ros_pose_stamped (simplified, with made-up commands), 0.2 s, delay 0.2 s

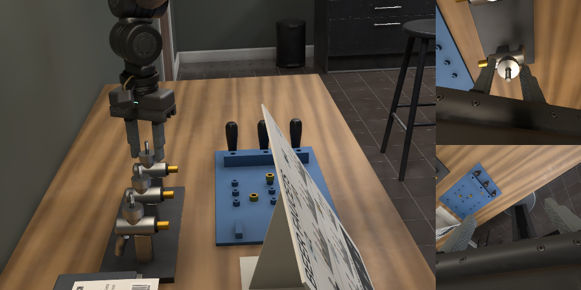R 457 19 511, 0 0 -100, 0 -100 0, 110. L 568 422 111, 0 0 -100, 100 -3 0, 39. Camera 67 1291 552, 35 -85 -40, -93 -36 -5
right_pose: {position: {x: 0.4565, y: 0.0194, z: 0.5109}, orientation: {x: -1.000, y: 0.000, z: 0.000, w: 0.000}}
right_gripper: {position: 0.1100}
left_pose: {position: {x: 0.5680, y: 0.4223, z: 0.1114}, orientation: {x: 0.718, y: 0.696, z: -0.001, w: 0.001}}
left_gripper: {position: 0.0391}

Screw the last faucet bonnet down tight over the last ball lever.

right_pose: {position: {x: 0.4564, y: 0.0198, z: 0.5109}, orientation: {x: -1.000, y: 0.000, z: 0.000, w: 0.000}}
left_pose: {position: {x: 0.5680, y: 0.4229, z: 0.1106}, orientation: {x: 0.338, y: 0.941, z: -0.001, w: 0.001}}
